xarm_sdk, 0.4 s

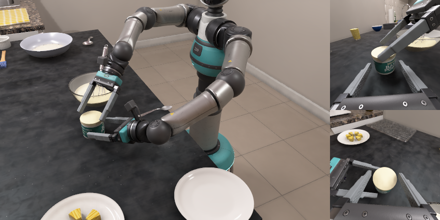R 608 230 929, 65 44 -62, 57 -82 0, 80. L 591 255 884, 55 -79 -29, -82 -57 0, 80. Camera 737 1019 1467, -37 -74 -56, -90 44 1
right.set_servo_cartesian([607.7, 229.5, 928.6, 179.7, -51.8, 34.8])
right.set_gripper_position(850)
left.set_servo_cartesian([591.4, 255.1, 884.3, 179.3, -72.9, -54.5])
left.set_gripper_position(850)

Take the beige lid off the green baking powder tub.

right.set_servo_cartesian([608.5, 229.5, 914.2, 179.7, -51.8, 34.7])
left.set_servo_cartesian([609.2, 229.7, 874.9, 180.1, -73.3, -55.3])
